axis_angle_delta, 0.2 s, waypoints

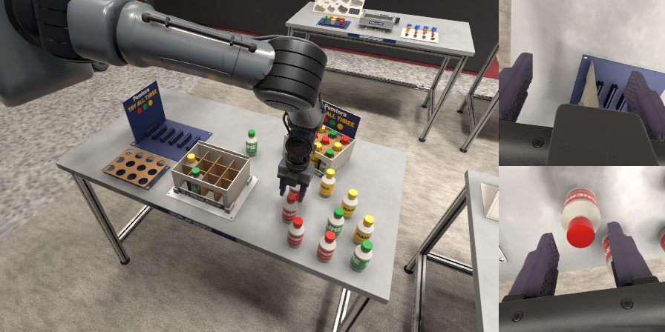R 397 -475 130, 0 0 -100, 26 -97 0, 50. L 576 392 285, 7 0 -100, 32 -95 2, 94. Base. Camera -164 -766 826, 56 46 -68, 64 -77 1

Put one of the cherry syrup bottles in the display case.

right position: 0.1 0.2 -0.8; gripper: 1.0
base: 0.0 0.0 0.0
